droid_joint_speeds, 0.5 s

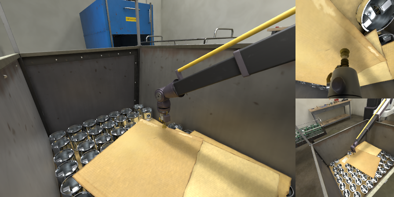R joints 84 61 235 228 0 -63 -158, 139 -809 350, -1 4 -100, -96 27 2, 40. Torso joints 506. Camera 585 -363 783, -56 -73 -38, -78 62 -4

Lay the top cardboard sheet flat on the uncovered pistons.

[-0.06, -0.03, -0.015, -0.014, 0.02, -0.05, 0.05, 0.00, 0.000]
